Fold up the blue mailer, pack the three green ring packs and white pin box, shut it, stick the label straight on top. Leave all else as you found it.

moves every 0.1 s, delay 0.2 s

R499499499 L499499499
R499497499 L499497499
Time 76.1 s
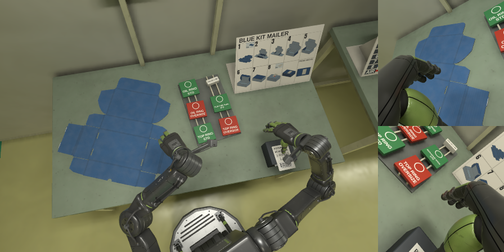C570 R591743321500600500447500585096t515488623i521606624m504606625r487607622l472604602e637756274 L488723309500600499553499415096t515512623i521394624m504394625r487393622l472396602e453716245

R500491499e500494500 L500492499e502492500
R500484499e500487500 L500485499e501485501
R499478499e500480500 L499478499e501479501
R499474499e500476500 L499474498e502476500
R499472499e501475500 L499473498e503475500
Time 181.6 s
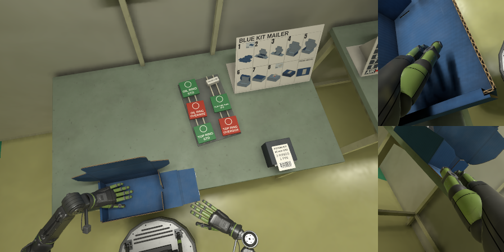C570 R516795245449581529429441540029t555604574i527643597m504653602r483642601l460623585e536762155 L408784261481598493408480465031t556396575i527357597m505344599r482355598l460377585e346762210

L493520498m498506507r500504504
Lm498508509r500503503
L495516498m498509511
Lt499499499i500503504m497510511
Li500504505m497511512r500504504
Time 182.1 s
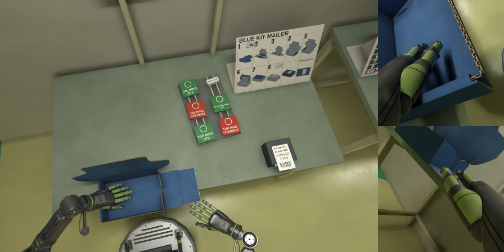C570 R517795245449581528429442540029t555604574i527643597m504653602r483642601l460623585e536762155 L407786261483599496408483465034t556396575i527354594m506340593r482353594l460377585e345762207

Lm497512513
R499498501 L495515498493499510500i500506507m497511512
Lm497512514r500506507
R499499501 Li500506508m497513515r500507508
Rr500499500 Li500507508m497515516
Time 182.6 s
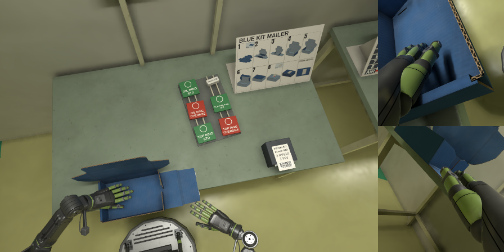C570 R516794245449581528429442540029t555604574i527643597m504653602r483642601l460623585e536762155 L407786260483598496408483465034t555396574i527354593m505340591r482353594l460377585e345762207

Rr500503496 Lm497514517r500507508
Lt500501500i500506507m497516518r500505506
R498508499 L494516498i500508508m497515518r500505507
R497521497500501500500 Li500508509m497516519r500506507
R496529496500502500500 Lr501507508
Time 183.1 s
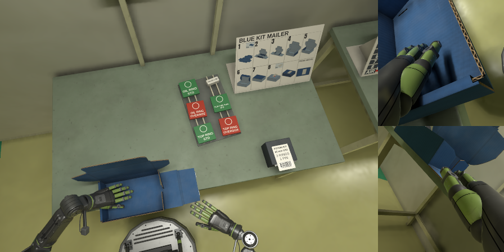C570 R516795245449581528429442540029t555604574i527643597m504653602r483642602l460623585e536763155 L407786261484599496408483465033t555396574i527355595m505341593r482354595l460377585e345763207

R495531496499502500500 Li500508509m497517519
R495523505499502499500 Lt501500501
R495510519 Lm497518519
R494501528 Lt499499501i500508508m496519520
R494499530500500500500 Lt499500500
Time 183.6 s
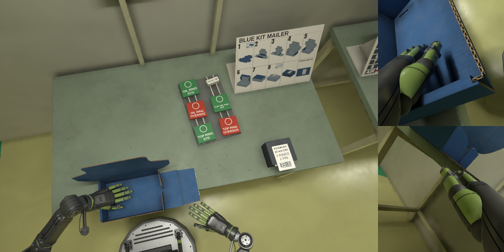C570 R515808245450581530431442543029t555604574i527643597m504653602r483642601l460623585e532767158 L407786261484599496408484465033t556397574i527356596m505341595r482355597l460377585e345763207

R497488523500499500500 Li500508508m496520521
R502470514500498500500 Lt497499500i500508508m496521521
R503460513500494500500e524491510 Lt499499500m496523522
R502463519500488500500e532491526 Lt498499500m496524523
R500467526500484500500 Lt500500499m496525523
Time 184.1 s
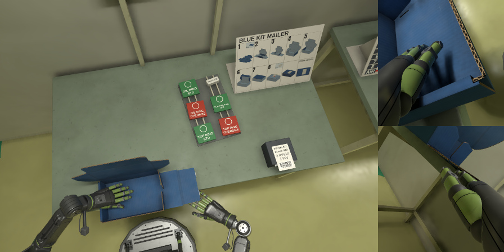C570 R514800256449581528429442541029t555604574i527643597m504653603r483642601l460623585e539768166 L407786261485599497408485465032t555396575i527357597m505342596r482355598l460377585e345763207

R497470529500483499500 Lt501500500m497525524
R491472529499482499500m500501498 Lm497526524
R486474528499482499500 Lm497527524r501505504
R483477525500482499500m500503497 Lm496528525
R480480520500482499500m500503497
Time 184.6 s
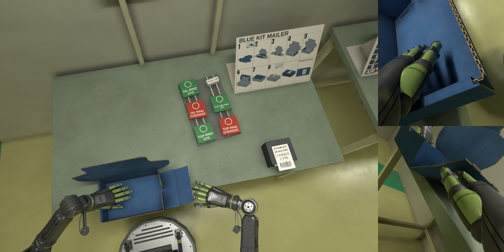C570 R513785267445582513420443520028t555604574i527643597m504652604r483642601l460623585e552765187 L408786261485599497407485465031t555396574i527357598m505343597r482356599l460377585e345762207

R478482516500482499500r500499500 Lm496529525r501503503
R477483513500483499500r499503496 Li500506506
R471485507500487499500m499502498
R463487500500494499500
R468491496 Li501505506m496530525r501502503
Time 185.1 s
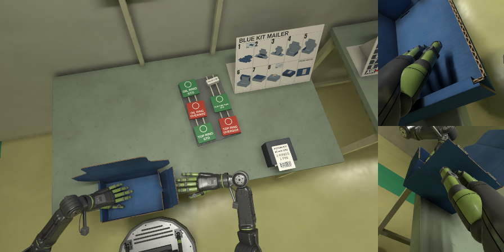C570 R501773276446584493417445490029t555604574i527643597m505653602r483641603l460623585e555760216 L408786261485599497407485465031t556396575i527358598m504343598r482357599l460377585e345762207

R485496498
Rr500503496 Li501505505
R499500502 Lm497531526
Lr501502502
Li500504504m496532526r501501501
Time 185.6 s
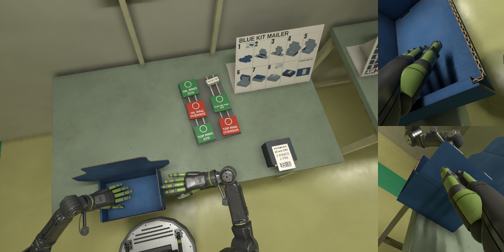C570 R492770275447584491417446487030t555604574i527643597m504655601r483642601l460623585e553762217 L408786261485599497407485465030t556396575i527358598m504343598r482357599l460377585e345763207

Rm500500499
R498501501
R497501501m500500498 Li501503504r500500501
Rm501499500
Rm501501499 Li501503503
R499500502m501499502 Li500505505r501500500
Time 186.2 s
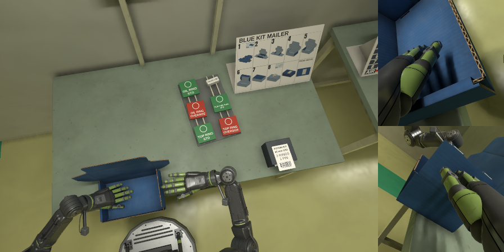C570 R491771275446584491417446487030t555604574i527643597m504655599r483642601l460623585e553762217 L408786261485599497407485465031t556396575i527357598m504343598r482356599l460377585e345763207

R497500502 Li500504504
R490498503500499499500m500500501 Li501503503
R483497503500498499500m500499502 Lr500500499
R480502502m499498502e497501506 Li501502502r500500498
R481508499500500498500e497503502
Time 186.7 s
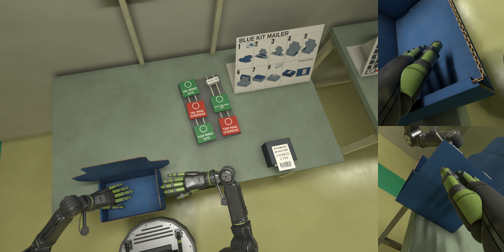C570 R489770275447584491417446486030t555604574i527643597m505655601r483642601l460623585e552762219 L408786261485599497407485465031t556396575i527357598m504343598r483356599l460377585e345763207

R485513499 Lr500499497
R488517499500500498500m498498502 Lr500499497
R492520500m498498503 Lr500499497
R495522501500500499500m498495506 Li500502502m497532526r500498496
R495522503499502503500m499497504r500497502 Lr500497495
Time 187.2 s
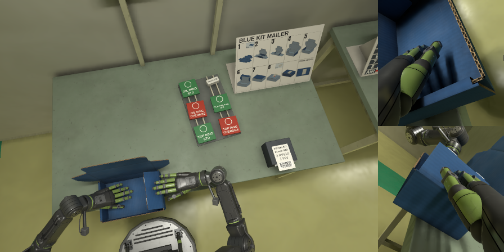C570 R481775274448585491417447485031t555604574i527643597m505656598r483643600l460623585e549765218 L408786261485599497407485465031t556396575i527357598m504343598r482356599l460377585e345763207

R493522505498503507500m499496505r500500499 Lr500497493
R492523506498504509500 Li501502502r500496493
R492523506497504508500i499499502m500498503r497499500 Lm497532526r500497494
R494518506r496496503 Li501502502r500501502
R497515505m499497503r495495504l499497504 Lr500501503
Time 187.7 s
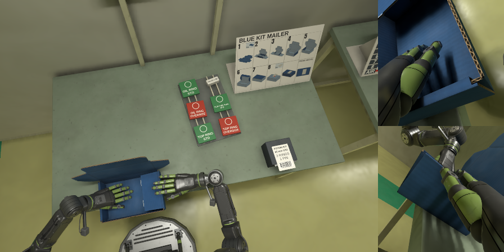C570 R478783275435575493426434488031t555604574i528645594m504653602r486649593l461625582e542771215 L408786261485599497408485465031t556396575i526357597m504343597r482353593l460377585e345763207

R499514504496502495500i498496505m499495505l499496505 Lm498531526r500502504
Ri498495507r494495503l499495506 Lr500502503
Ri497494508m498495506r496497502 Li502503503
Rr497496503l499493507
Ri496491511r498496504l498493507 L494513498493499511500i502503504m498531526
